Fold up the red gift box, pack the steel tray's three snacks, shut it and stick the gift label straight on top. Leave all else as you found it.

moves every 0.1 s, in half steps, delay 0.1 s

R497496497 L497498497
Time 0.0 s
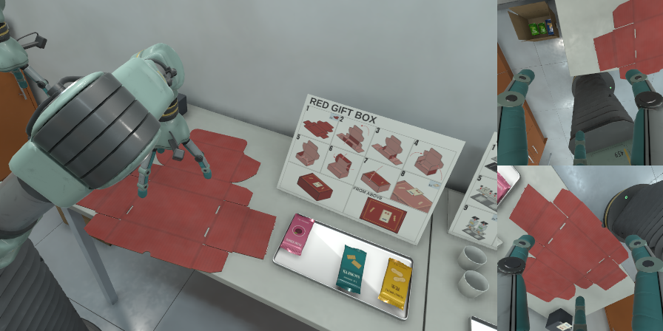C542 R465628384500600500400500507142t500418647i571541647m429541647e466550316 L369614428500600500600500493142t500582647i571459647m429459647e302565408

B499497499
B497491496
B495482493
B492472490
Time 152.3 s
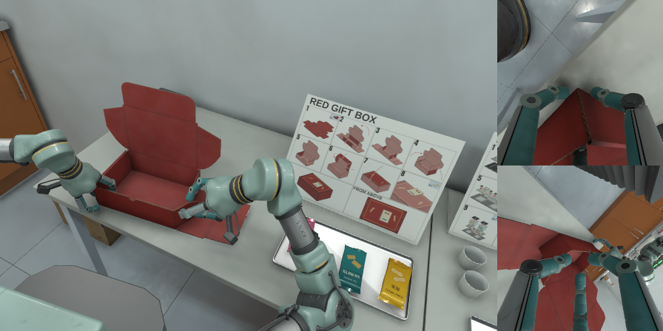C542 R477649376430567524433426508030t500477646i520511646m480512646e547659322 L406679407514596526422495562039t500528646i524486647m476486647e328627384

hold
hold
hold
R498498499
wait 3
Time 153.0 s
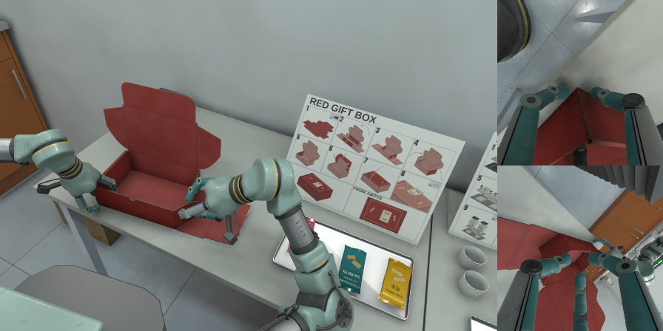C542 R476649376430567524433426508030t500477646i520511646m480512646e547659322 L407679407514596526422495562039t500528646i524486647m476486647e328627384

L499454498
L497408497e504444499
L493376492e500424494
L492378488498498501500t500496500i496502500m504502500
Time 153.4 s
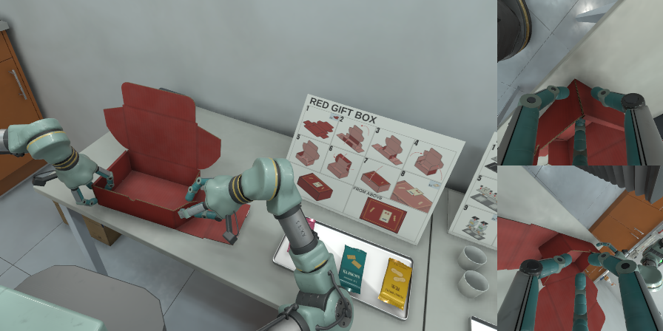C542 R476649376430567524433426508030t500477646i520511646m480512646e547659322 L406669407514596526422495562039t500528646i524486647m476486647e329622384

L506398500494496502500i496503500
L529418518490494503500t500496500i495503500m504503500
L554446532489492505500t500496500i495503500m504503500
L571468533487490506500t500496500i495503500m504503500
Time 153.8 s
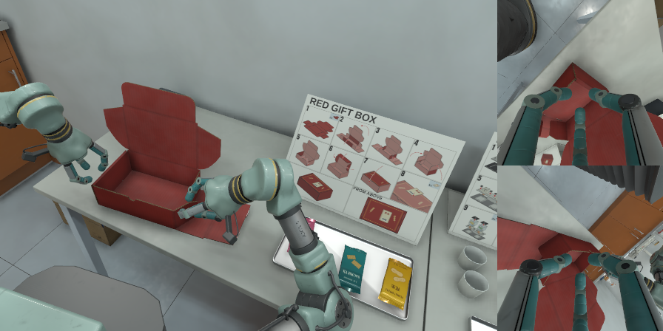C542 R476649376430567524433426508030t500477646i520511646m480512646e547659322 L408652409513597522420497560030t500523646i520489647m480489647e332610384

L578488530487490506500t500496500i495503500m505502500
L580500528489490504500t500496500i495503500m505502500
L575516527489492504500t500496500i495503500m505502500
R500500500 L568532523489492505500t500496500i495503500m505503500
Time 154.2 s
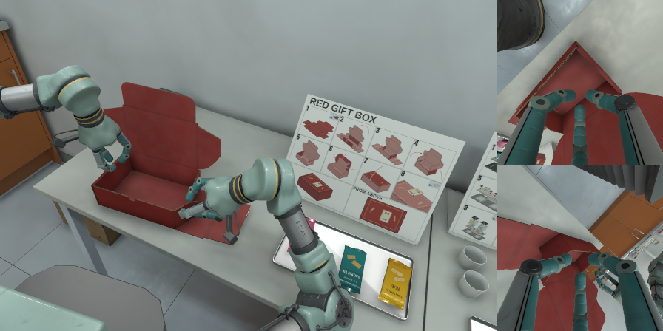C542 R477649376430567524433426508030t500477646i520511646m480512646e547659322 L421649414508598515417498556019t500519646i515492647m485491647e349605389

R497512511499502504500 L548552519489490505500t500496501i495503500m505503500
R496528526499504509500 L527570513491490505500t500496500i495503499m505503499
R494538535500504513500 L511580509491490505500t500495500i495503500m505503500
R493540538500504513500 L506584505489490505500t500494500i495503500m505503500
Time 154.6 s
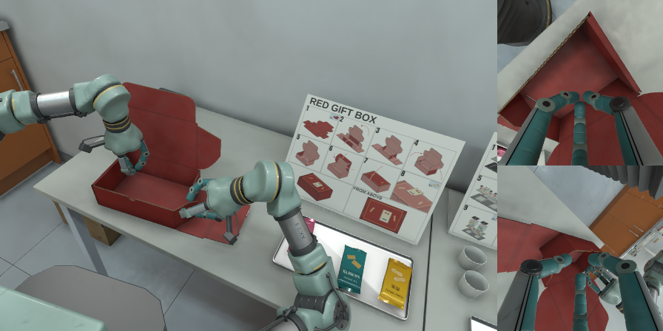C542 R476652379428564525436424510030t500477646i520511646m480512646e546661322 L431660418504600508414499550006t500513647i508496647m491495647e361609393

R493540538500504513500 L505584503489490505500t500495500m504503500
R493540538499504511500 L505582503489492505500t500495500m504502499
R494538535499504511500 L503568503t500495498i493504496m507504496
R495534531499504511500 L500554500i492504496m507504496
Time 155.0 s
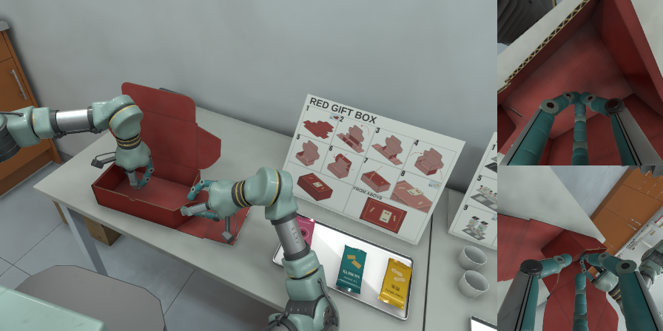C542 R475660386423559526442419511030t500477646i520511646m480512646e542669321 L432676419500600500411500545000t500508648i507497648m493496648e365619395

R496526522499502509500 L498542499t500495497m507504496
R493520519500502506500 L498538499
R489516531 L500530500500498500500
R479508548
